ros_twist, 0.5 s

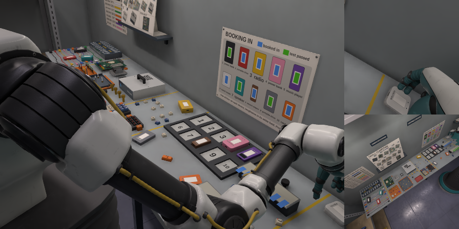R 561 -489 91, 0 0 -100, 88 -47 -1, 61, tips 15 9 124, 24 85 125, 6 85 125, -10 40 66, -22 39 59. Base. Camera -139 -486 634, 70 52 -49, 60 -80 1

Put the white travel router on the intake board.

twist: {linear: {x: 0.002, y: 0.012, z: 0.005}, angular: {x: -0.01, y: 0.00, z: 0.00}}
gripper: {position: 0.062}
thumb: {thumb_x: 0.000, thumb_y: 0.000, thumb_z: 0.000}
index: {index_x: 0.000, index_y: 0.000, index_z: 0.000}
middle: {middle_x: 0.000, middle_y: 0.000, middle_z: 0.000}
ring: {ring_x: 0.000, ring_y: 0.000, ring_z: 0.000}
little: {little_x: 0.000, little_y: 0.000, little_z: 0.000}
cmd_vel: {linear: {x: -0.006, y: -0.032}, angular: {z: -0.060}}
